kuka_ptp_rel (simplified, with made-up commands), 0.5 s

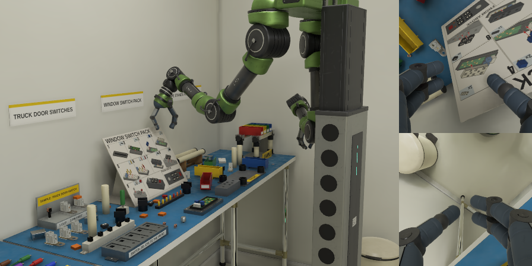R joints 49 -15 127 -40 -101 -113, 219 -481 122, 0 0 -100, 61 79 0, 13, tips 0 -15 146, 12 14 147, -12 15 147. L joints -17 39 80 -39 -105 -118, 674 107 262, -2 -3 -100, 50 86 -3, 53, tips 0 35 145, 12 -34 146, -12 -34 146. Torso joints 668. Base. Camera -662 1626 545, 59 -79 -16, -80 -60 -1

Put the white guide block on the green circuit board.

R: PTP_REL {A1 -0.05, A2 -0.07, A3 0.11, A4 -0.03, A5 -0.03, A6 0.03}
R: GRIP(13.1)
L: PTP_REL {A1 0.06, A2 -0.05, A3 0.10, A4 0.04, A5 -0.01, A6 -0.05}
L: GRIP(53.3)
SET_base({forward -2.8, left -48.8, turn_left -15.72})
